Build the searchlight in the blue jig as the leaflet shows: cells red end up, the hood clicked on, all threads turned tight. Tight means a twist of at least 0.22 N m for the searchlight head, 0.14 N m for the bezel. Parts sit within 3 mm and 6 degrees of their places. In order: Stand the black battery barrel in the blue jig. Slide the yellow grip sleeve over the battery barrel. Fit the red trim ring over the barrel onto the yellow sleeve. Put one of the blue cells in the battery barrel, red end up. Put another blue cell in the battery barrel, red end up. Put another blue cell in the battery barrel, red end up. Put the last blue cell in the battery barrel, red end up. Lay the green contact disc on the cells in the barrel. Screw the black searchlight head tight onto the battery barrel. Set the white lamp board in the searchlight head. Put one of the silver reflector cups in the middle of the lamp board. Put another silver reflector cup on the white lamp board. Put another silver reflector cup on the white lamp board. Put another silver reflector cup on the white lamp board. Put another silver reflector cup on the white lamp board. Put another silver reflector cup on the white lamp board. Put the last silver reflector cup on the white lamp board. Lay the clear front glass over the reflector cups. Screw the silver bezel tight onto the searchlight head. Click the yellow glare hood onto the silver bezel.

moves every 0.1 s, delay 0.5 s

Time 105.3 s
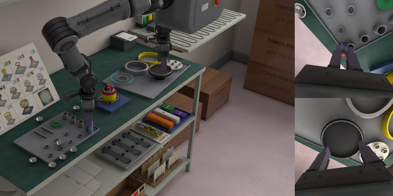C532 R531763759501600499485501599078e572646802 L449768627500600500483500599017e435643575

L500489500
L500478500
L499472500
L500469500
L500466500
L501466503
L503471521
L506477540e475501534
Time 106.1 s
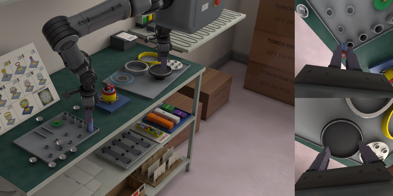C532 R531763759501600499485501599078e572646802 L449763627500600500483500599017e436641573

L508484551e467504550
L509489554e469508559
L510492554e474509562
L509494555e479507562
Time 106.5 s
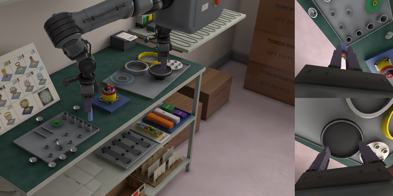C532 R531763759501600499485501599078e572646802 L449748627500600500483500599017e439635567

L508496555e485506562
L509498554e491506561
L509500555e496506559
L509502553e501507555
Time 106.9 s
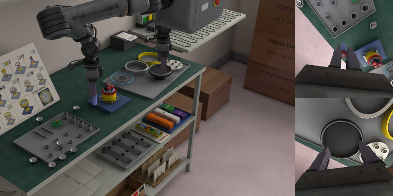C532 R531763759501600499485501599078e572646802 L452740647500600500483500599017e428637586

L508505543e504507544
L505508530
L503506515
L501502505
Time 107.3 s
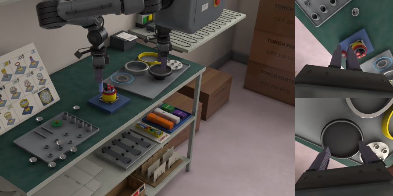C532 R531763759501600499485501599078e572646802 L457738671500600500483500599017e422640614

hold
hold
L499509499
L498518498
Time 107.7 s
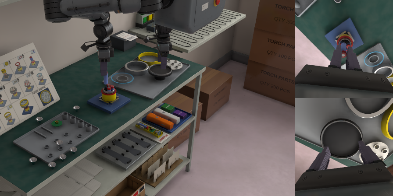C532 R531763759501600499485501599078e572646802 L461741691500600500483500599017e424643635

L499519498
L500515500
L500513500
L500514500
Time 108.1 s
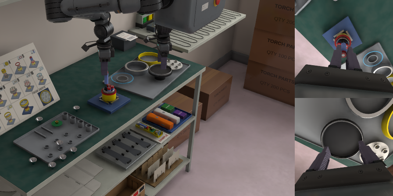C532 R531763759501600499485501599078e572646802 L461741691500600500483500599017e424643635

L500520499
L500524500
L500521500
L500515500
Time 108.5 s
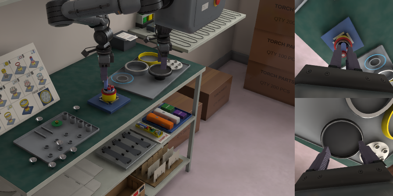C532 R531763759501600499485501599078e572646802 L460749691500600500483500599017e425648635

L500508500
hold
hold
L500501500500500500510
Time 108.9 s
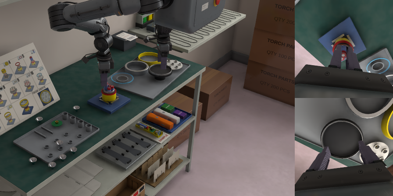C532 R531763759501600499485501599078e572646802 L460757691500600500483500599017e427652635

L500501500500500500505
hold
hold
hold
hold
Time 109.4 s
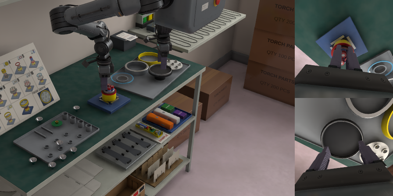C532 R531763759501600499485501599078e572646802 L460761691500600500483500599017e428655636

hold
hold
L500483500e495488499
L498469498500499500500e492481496
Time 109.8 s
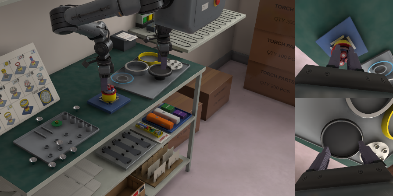C532 R531763759501600499485501599078e572646802 L460761691500600500483500599022e428655636

L487474487500493500500e491483480
L477487474500486500512e492488465
L471496466500483500500e494490458
L469501466500483500500
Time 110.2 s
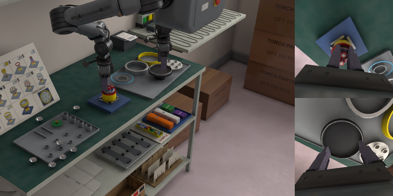C532 R531763759501600499485501599078e572646802 L460761691500600500483500599022e428655636

L469504467500483500500
L470506467500483500500
L470507466500483500500
L470508466500483500500
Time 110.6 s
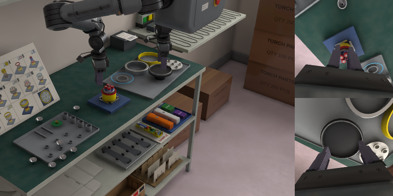C532 R531763759501600499485501599078e572646802 L453751683500600500469500595022e424648628

L470510467500483500500
L470511467500483500500
L470513467500483500500e506496478
L471515468500484500500
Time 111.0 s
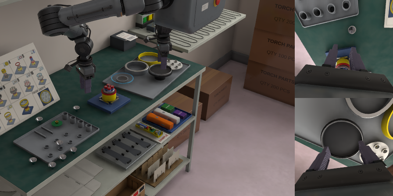C532 R531763759501600499485501599078e572646802 L439753669500600500446500584034e423645609

L473518470500484500500
L476522473500484500500
L483522481500486500500
L490519489500490501500
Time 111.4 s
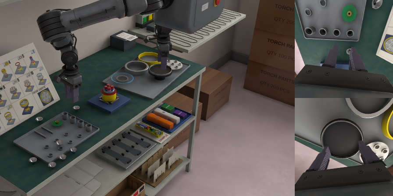C532 R531763759501600499485501599078e572646802 L426758654500600500426500567034e426645595

L496512496500495501500
hold
hold
hold
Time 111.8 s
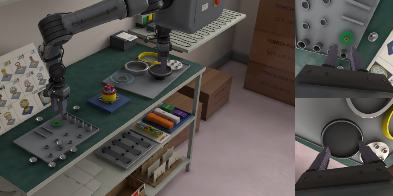C532 R531763759501600499485501599078e572646802 L414766642500600500412500547034e428645590

L499508500500500500496
L498516500500501500500
L499517500
L500514500
L500508500
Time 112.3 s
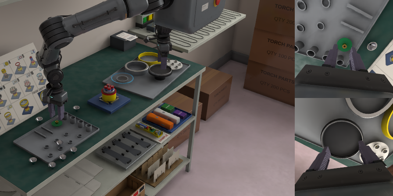C532 R531763759501600499485501599078e572646802 L412770640500600500409500541034e429648590

hold
hold
L500499500500500500480
hold
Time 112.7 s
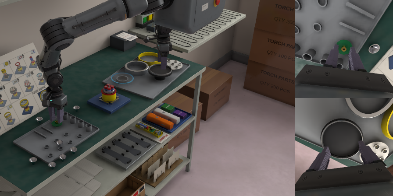C532 R531763759501600499485501599078e572646802 L412776640500600500409500541030e429651592

hold
hold
hold
hold
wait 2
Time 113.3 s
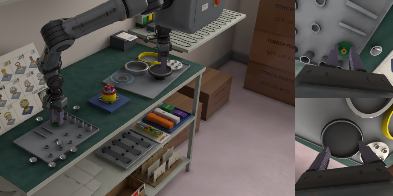C532 R531763759501600499485501599078e572646802 L412777640500600500409500542030e429652593

L500490500500500500496
L501479501
L508472508e498484492
L518470518e497486497
L526473526e496491503
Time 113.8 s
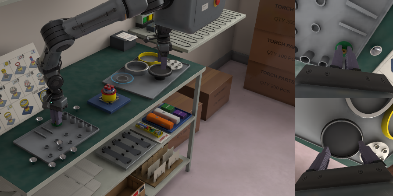C532 R531763759501600499485501599078e572646802 L412777640500600500409500542013e429652593

L531478531e495497510
L532481533e494500516
L533483534e494503520
L533485534e494505523
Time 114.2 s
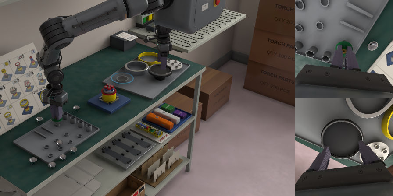C532 R531763759501600499485501599078e572646802 L413770642500600500409500541013e429648590

L534487534e494506528
L534488534e494505532
L534488534500499500500e495505535
L535489534e497507538
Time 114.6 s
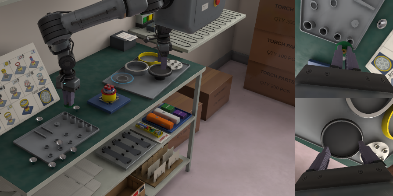C532 R531763759501600499485501599078e572646802 L426759654500600500409500541013e427646594

L535491534e499508541
L534493535e502509543
L533495534e505509543
L527500527e506507536
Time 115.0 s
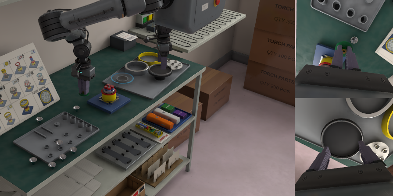C532 R531763759501600499485501599078e572646802 L441753669500600500409500542013e425648606

L520504519e505503528
L510503509e502500515
Le500499504
hold
